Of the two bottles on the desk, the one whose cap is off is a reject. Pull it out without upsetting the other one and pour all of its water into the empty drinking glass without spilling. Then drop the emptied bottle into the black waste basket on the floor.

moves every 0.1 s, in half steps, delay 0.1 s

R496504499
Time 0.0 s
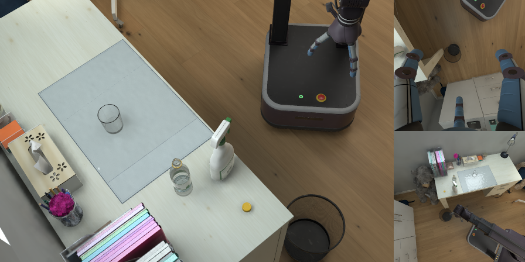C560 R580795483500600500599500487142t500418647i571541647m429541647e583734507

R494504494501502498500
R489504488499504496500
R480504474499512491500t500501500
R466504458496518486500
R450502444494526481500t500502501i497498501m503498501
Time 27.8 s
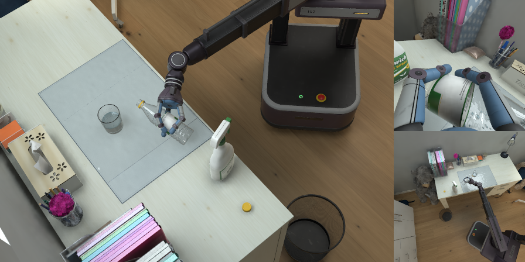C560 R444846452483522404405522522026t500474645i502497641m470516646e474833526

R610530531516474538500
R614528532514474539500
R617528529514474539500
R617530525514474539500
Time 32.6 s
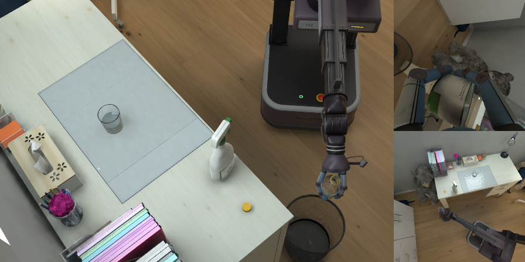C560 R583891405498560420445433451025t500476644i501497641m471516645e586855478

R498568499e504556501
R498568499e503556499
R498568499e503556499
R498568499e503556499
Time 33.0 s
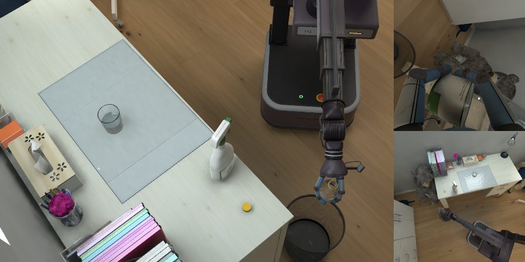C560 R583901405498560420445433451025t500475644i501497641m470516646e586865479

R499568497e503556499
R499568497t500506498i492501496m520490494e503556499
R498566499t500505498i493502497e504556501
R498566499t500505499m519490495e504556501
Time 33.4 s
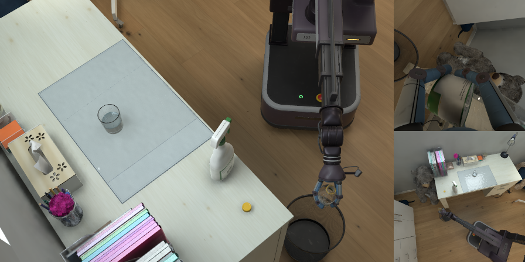C560 R583911405498560420445433451025t500475644i501497641m470516646e586875478

R498568499e504556501
R498570499e503556499
R498570499e503556499
R498566499e504556501
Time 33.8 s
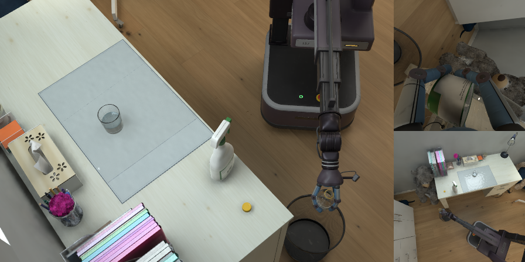C560 R583921405498560420445433451026t500475645i501497641m470516646e586885478

R498566499e504556501
R498566499e504556501
R498570499e503556499
R498570499e503556499
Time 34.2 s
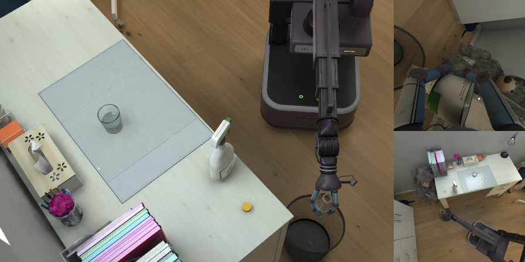C560 R582931405498559420445432451026t500475645i501497641m470516646e586895479

R498568499e503556499
R498568499e504556499
R498566499e504556501
R501566498e504556501
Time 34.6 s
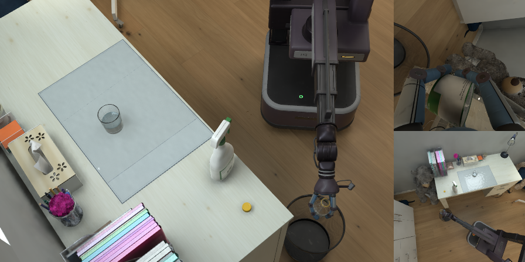C560 R582941405498560420445433451026t500475645i501497641m470516646e586905479

R501568498e504556499
R500568500e503556499
R498568499e502556501
R498568499e502556501
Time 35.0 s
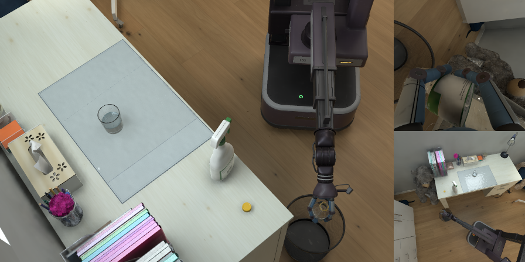C560 R583951405498560420445433451026t500475645i501497641m470516646e586915478

R498568499t500506498i493501497m521490494e502556501
R498564499t500508497i491500496m523488493e502556501
R498558499t500505498i494501497m520490494e502556505
R498550499e502554505
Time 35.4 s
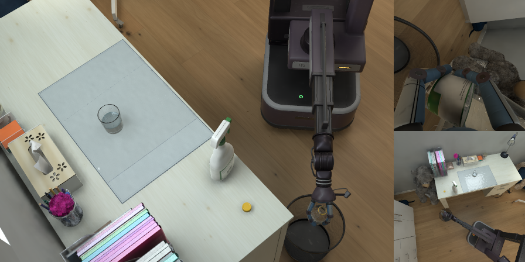C560 R582961405498559420445432451025t500475644i501497641m470516646e586925479

R500542500e502542505
R500532500i493502498e503530503
R500522500t500506498i492501497m520489494e504518501
Rt500507498i491500496m522488493e502510501
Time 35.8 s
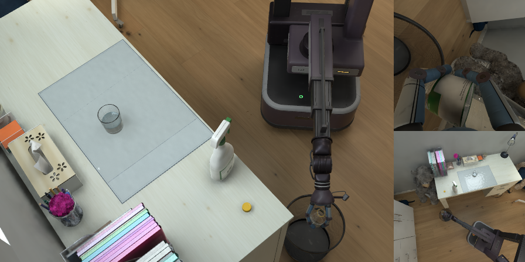C560 R582968405498558419445432452025t500475644i502497641m470516646e586932479

Rt500509497i489499494m524487492
Ri488498494m525486491
hold
Rt500509497i489499494
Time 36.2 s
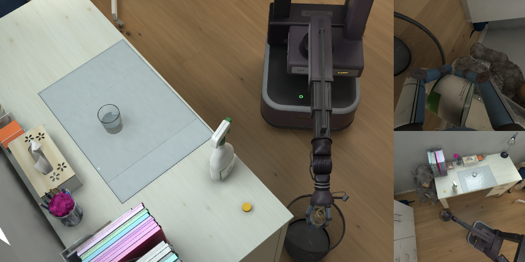C560 R582969405498558419445432452025t500476644i501497641m470516646e586934479

hold
hold
Rt500505498i494500497m513493497
Rt500499500i500500501m501500500
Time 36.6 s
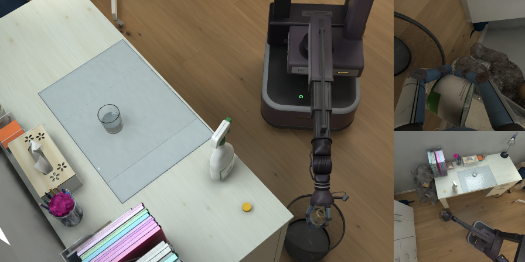C560 R582969405498558419445432452025t500476644i500497641m470516646e586933479

Ri501501500m499500500
Rt500498500i501501500m501500500
Rt500498500i502502500m501500500
Rt500498500i502502500m501500500
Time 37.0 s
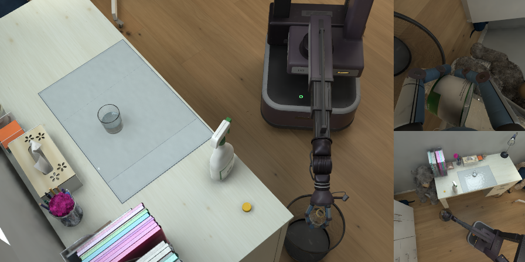C560 R582969405498558419445432452030t500474644i502497641m466517646e586934479

Rt500489501i515511503m496504500
Rt500480502i529521504m490508500
Rt500473502i539528503m484512500
Rt500479501i534522502m484511500
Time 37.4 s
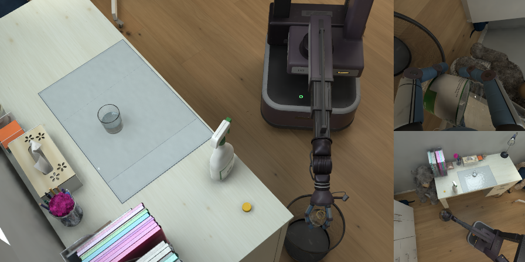C560 R582969405498558419445432452047t500464645i514505644m462521646e586934479

Rt500490500i519512501m491506500
Rt500499500m498501500
R499504502498500499500t500496500i506503501m496502500
R499502504t500490500i510506500m492505500
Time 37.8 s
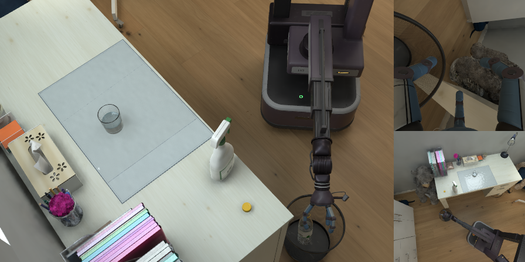C560 R582969405498558419445432452096t500444646i545526646m448530647e586934479

R500496513494500500500t500485500i514508500m487507500
R500490523491500501500t500484500i516509500m485509500
R502484537487500500500t500482500i516509500m488507500
R501480545485500501500t500489501i513507500
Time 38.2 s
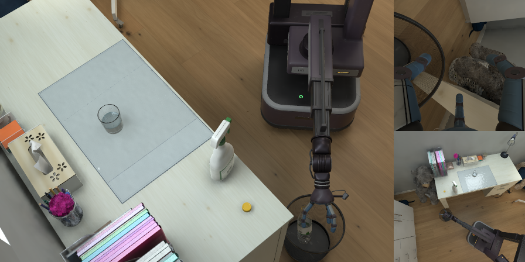C560 R583967406498556417445430454124t500430647i558534647m436537647e586934482

R501478551483500500500t500494500
R499476551483500500500t500498500
R500478547485500501500
R499480540487500500500
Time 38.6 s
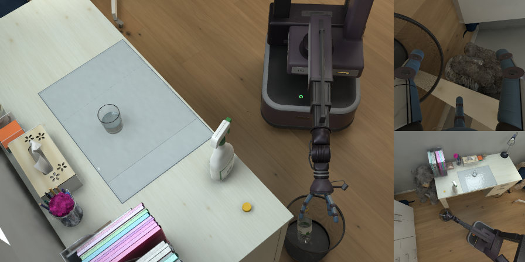C560 R583963415498548412445426461142t500419647i571541647m429541647e587934493

R499484532489500500500
R499490521
R500496513
hold
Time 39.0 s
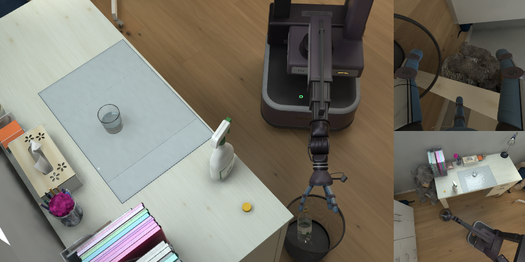C560 R583959421498542409445424466142t500418647i571541647m429541647e587934501

hold
hold
hold
hold
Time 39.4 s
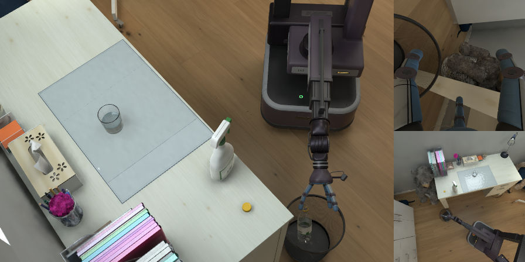C560 R583959421498542409445423466142t500418647i571541647m429541647e587934502

hold
hold
hold
hold
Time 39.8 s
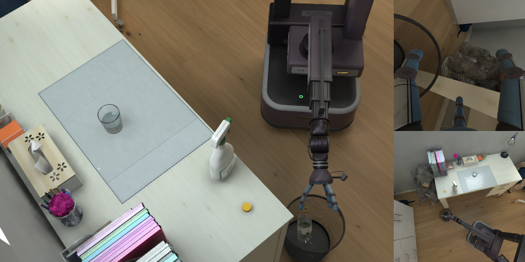C560 R583959421498542409445424466142t500418647i571541647m429541647e587934502

hold
hold
hold
hold
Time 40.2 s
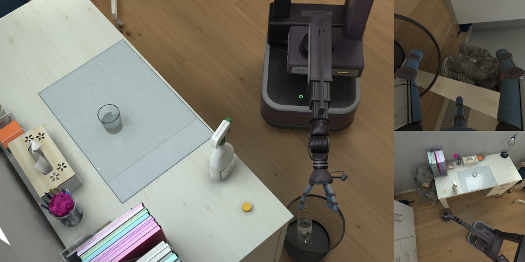C560 R583959421498542409445424466142t500418647i571541647m429541647e587934502

hold
hold
hold
hold
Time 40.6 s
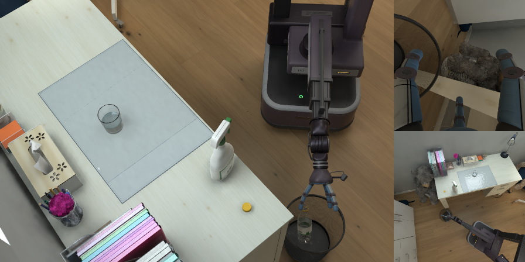C560 R583959421498542409445424466142t500418647i571541647m429541647e587934502

hold
hold
hold
hold
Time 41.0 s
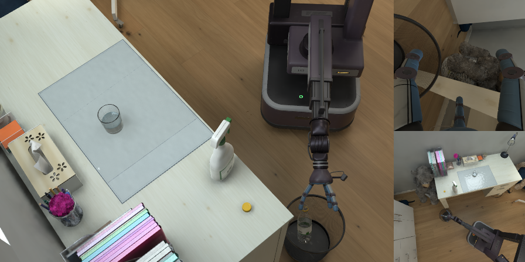C560 R583959421498542409445424466142t500418647i571541647m429541647e587934502

done
